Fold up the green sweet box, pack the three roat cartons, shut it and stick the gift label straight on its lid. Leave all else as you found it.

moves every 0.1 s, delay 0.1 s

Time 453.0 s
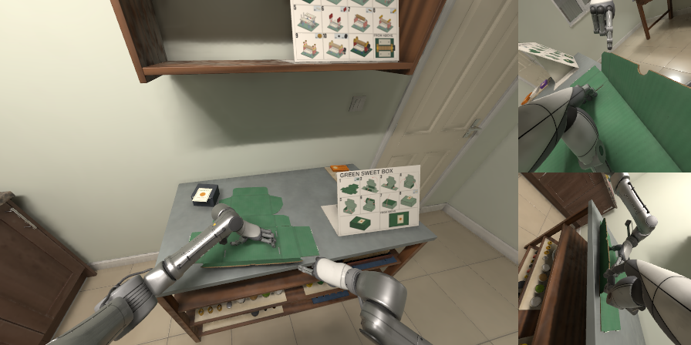C536 R553664326509587548408489537000t527586601i531619631m505543571r489541563e628619227 L492677357500600501400500498104t506540614i525357611m507357612r488357608e416628289

R501508520 Lm500510505
R500495521
R496486523 Lt500497502
R491484524i500501499
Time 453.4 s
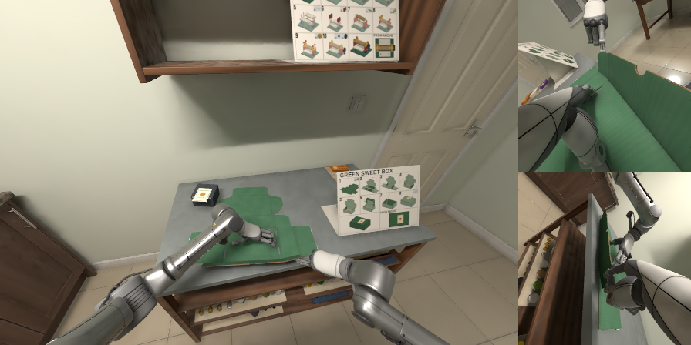C536 R553663334509587548408489537000t527586601i532618632m505543571r489541563e628620236 L492678357500600501400500498104t506540614i525357611m507357612r488357608e416628289

R485484522 Lm501511506
R480486518i499502499
R475489514 Lt500497503
R472492509 Lm500511506
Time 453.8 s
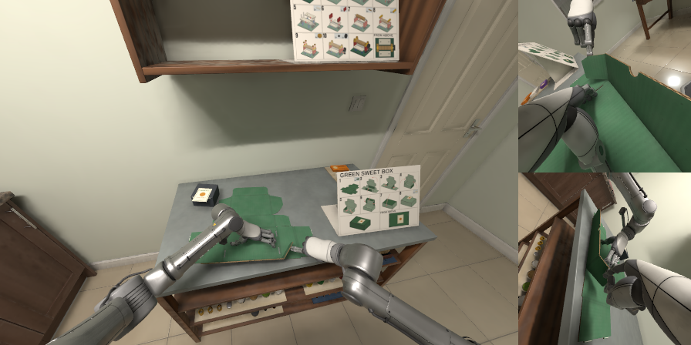C536 R546658342509587548408489537000t527586601i531618631m505543571r489541563e624623247 L492677357500600501400500498104t506540614i525357611m507357612r488357608e416628289

R470495504i499502499
R471498499
R473502494
R476505490
